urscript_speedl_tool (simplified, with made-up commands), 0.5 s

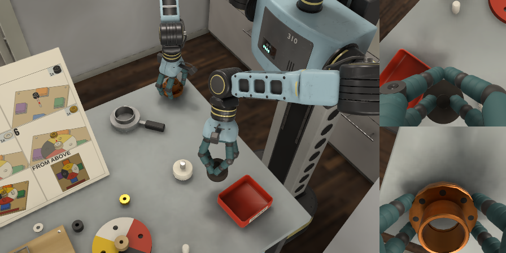R -43 918 939, 0 100 0, -52 0 -86, 59, tips 19 -37 131, 19 38 131, -19 39 131, -19 -37 131. L 81 806 540, -8 89 -46, -96 6 29, 0, tips 19 8 131, 19 -6 131, -19 -14 131, -19 15 131. Camera 945, 1 77 64, 100 -2 0

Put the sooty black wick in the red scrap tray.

right: speedl(in_tool([0.001, 0.001, 0.000, 0.00, 0.00, 0.00]), a=5)
right: rq_move(154)
right: set_thumb([0.000, 0.000, 0.000])
right: set_index([0.000, 0.000, 0.000])
right: set_middle([0.000, 0.000, 0.000])
right: set_ring([0.000, 0.000, 0.000])
left: speedl(in_tool([0.084, -0.184, 0.075, 0.30, 0.30, -0.67]), a=5)
left: rq_move(255)
left: set_thumb([0.000, 0.000, 0.000])
left: set_index([0.000, 0.000, 0.000])
left: set_middle([0.000, 0.000, 0.000])
left: set_ring([0.000, 0.000, 0.000])
